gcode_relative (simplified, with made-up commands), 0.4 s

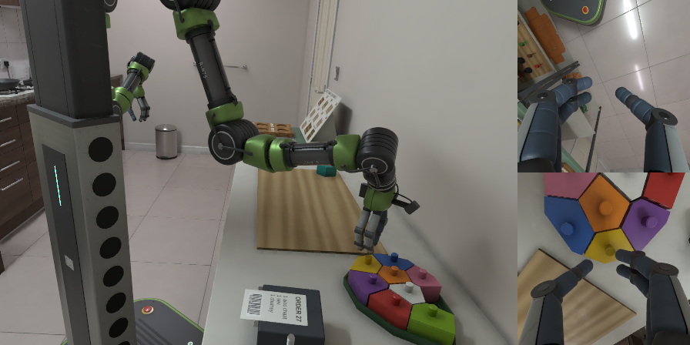R 191 -710 935, -8 -1 -100, -100 5 8, 30, tips 0 -23 145, 12 24 146, -12 25 146. L 348 413 1012, 2 -10 -99, -18 98 -10, 31, tips 0 25 145, 12 -24 146, -12 -24 146. Base. Camera -536 -914 1353, 75 56 -35, 61 -79 6

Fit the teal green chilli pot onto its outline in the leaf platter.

T1 G91 G1 X86.1 Y61.4 Z4.2 A0.0 B0.0 C2.0 S31.4
T1 M100 (index) 0.0 -4.0 0.0
T1 M100 (middle) 0.0 -2.1 0.0
T2 G91 G1 X0.0 Y0.0 Z0.0 A0.0 B0.0 C0.0 S31.2
